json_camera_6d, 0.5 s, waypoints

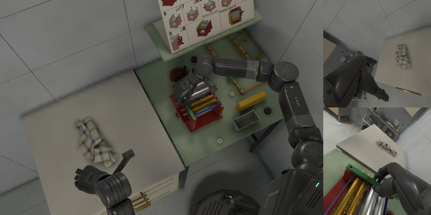R 103 -32 1313, 8 42 90, -89 43 -13, 8, tips 15 36 124, 24 59 125, 5 59 124, -10 43 56, -22 42 51. L -201 237 935, 3 42 91, 89 40 -22, 96, tips 15 12 123, 21 -106 124, 4 -106 125, -13 -107 122, -28 -104 102. Base. Camera 1329, -3 -42 -91
{"right": {"position": [0.103, -0.032, 1.313], "rotation": [0.441, 0.798, -0.411, -0.895, 0.429, -0.127], "gripper": 0.008, "thumb": [0.015, 0.036, 0.124], "index": [0.024, 0.059, 0.125], "middle": [0.005, 0.059, 0.124], "ring": [-0.010, 0.043, 0.056], "little": [-0.022, 0.042, 0.051]}, "left": {"position": [-0.201, 0.237, 0.935], "rotation": [0.454, -0.816, 0.358, 0.890, 0.400, -0.217], "gripper": 0.096, "thumb": [0.015, 0.012, 0.123], "index": [0.021, -0.106, 0.124], "middle": [0.004, -0.106, 0.125], "ring": [-0.013, -0.107, 0.122], "little": [-0.028, -0.104, 0.102]}, "base": [0.000, 0.000, 0.000]}

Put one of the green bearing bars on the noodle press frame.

{"right": {"position": [0.104, -0.028, 1.322], "rotation": [0.441, 0.799, -0.410, -0.895, 0.428, -0.127], "gripper": 0.000, "thumb": [0.018, 0.062, 0.113], "index": [0.021, 0.044, 0.119], "middle": [0.005, 0.045, 0.118], "ring": [-0.010, 0.043, 0.056], "little": [-0.021, 0.041, 0.052]}, "left": {"position": [-0.201, 0.237, 0.935], "rotation": [0.454, -0.816, 0.357, 0.890, 0.400, -0.217], "gripper": 0.096, "thumb": [0.015, 0.012, 0.123], "index": [0.021, -0.106, 0.124], "middle": [0.004, -0.106, 0.125], "ring": [-0.013, -0.107, 0.122], "little": [-0.028, -0.104, 0.102]}, "base": [0.000, 0.000, 0.000]}
